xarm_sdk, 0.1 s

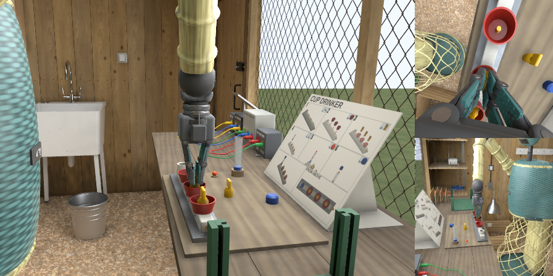R 506 183 98, -1 1 -100, 100 0 -1, 7. Base. Camera 368 -652 374, 19 96 -21, 98 -19 1
arm.set_servo_cartesian([505.7, 183.2, 97.5, -179.6, -0.3, 90.0])
arm.set_gripper_position(53)
base.move(0.0, 0.0, 0.0)

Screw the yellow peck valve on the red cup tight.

arm.set_servo_cartesian([505.9, 183.2, 97.4, -179.5, -0.2, 89.9])
arm.set_gripper_position(199)
base.move(0.1, 0.0, 0.0)
